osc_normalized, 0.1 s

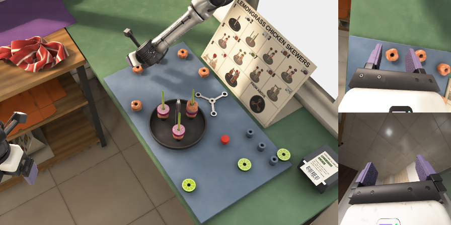R 598 19 396, 0 0 -100, 0 100 0, 94. L -59 181 88, -49 -41 -77, -64 77 -1, 56. Base. Camera 917 436 1219, -54 -7 -84, -13 99 0

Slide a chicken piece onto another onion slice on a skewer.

[0.000, 0.000, 0.000, 0.000, 0.000, 0.000, -1.00, 0.003, 0.000, -0.035, 0.000, 0.000, 0.000, -0.20, 0.000, 0.000, 0.000]
